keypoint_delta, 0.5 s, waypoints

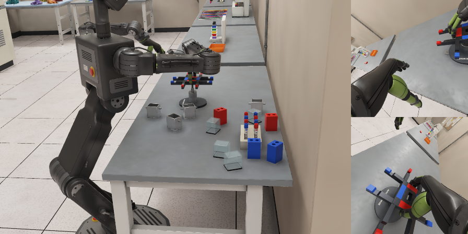R 55 619 2001, 3 100 -1, 15 1 99, 77, tips 16 5 125, 24 96 125, 6 96 125, -10 43 56, -22 42 51. L -141 559 2186, 0 100 0, -84 0 -54, 96, tips 15 12 123, 21 -106 124, 4 -106 125, -13 -107 122, -28 -104 102. Base. Camera 1606, -2 38 92, 100 5 0

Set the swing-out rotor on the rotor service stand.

R498510498504500514496500486t502544491i498473500m501480499r500499500l500500500 L501501500499499500499499500 B500500500
